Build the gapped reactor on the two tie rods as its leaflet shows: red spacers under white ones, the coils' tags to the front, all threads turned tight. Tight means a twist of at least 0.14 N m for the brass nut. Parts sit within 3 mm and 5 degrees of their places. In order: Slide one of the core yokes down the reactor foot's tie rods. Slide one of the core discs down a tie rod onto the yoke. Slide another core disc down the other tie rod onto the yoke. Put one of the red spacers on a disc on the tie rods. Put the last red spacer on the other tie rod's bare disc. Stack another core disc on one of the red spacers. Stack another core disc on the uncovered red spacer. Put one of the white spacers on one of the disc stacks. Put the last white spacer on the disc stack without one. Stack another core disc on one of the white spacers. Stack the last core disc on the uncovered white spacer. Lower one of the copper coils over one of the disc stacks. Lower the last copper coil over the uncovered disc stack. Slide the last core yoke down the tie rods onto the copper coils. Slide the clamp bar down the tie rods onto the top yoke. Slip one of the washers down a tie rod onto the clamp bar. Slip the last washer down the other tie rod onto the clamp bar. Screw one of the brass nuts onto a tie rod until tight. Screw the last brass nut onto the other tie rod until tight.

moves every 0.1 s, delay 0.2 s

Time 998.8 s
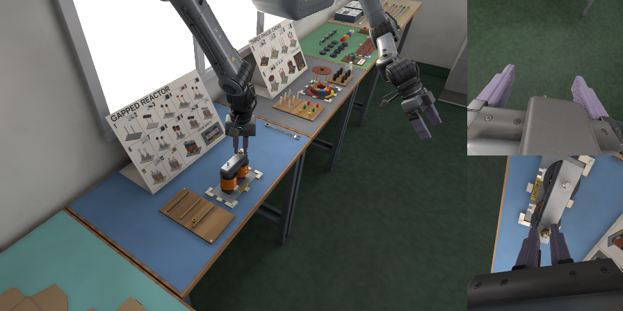C541 R507667447501600500400501508019e470531431 L662649449551571452431501428094e654612563

R500500500500503500500
R500500500500521500500
R500500500500541501500
R500500500500549501500
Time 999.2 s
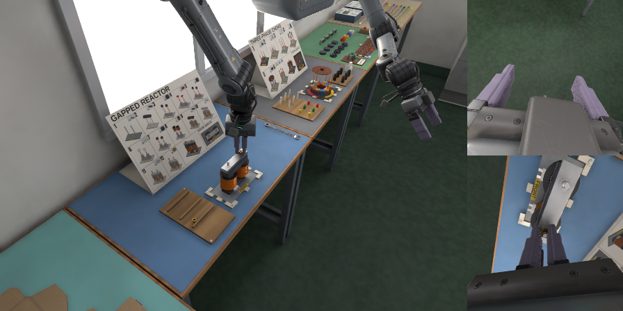C541 R507667447501600500400501510013e470531431 L662649449551571452431501428094e654612563

R500500500500551500500
R500500500500551500500
R500500500500551500500
R500500500500551500500
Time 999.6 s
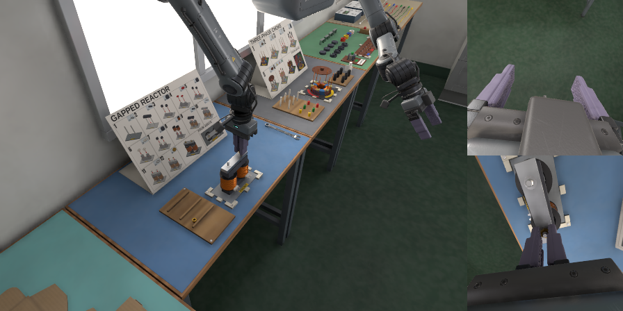C541 R507667447500600500423500564013e469532432 L662649449551571452431501428094e654612563

R500500500500551500500
R500500500501550500500
R500500500501550500500
R500500500500551500500
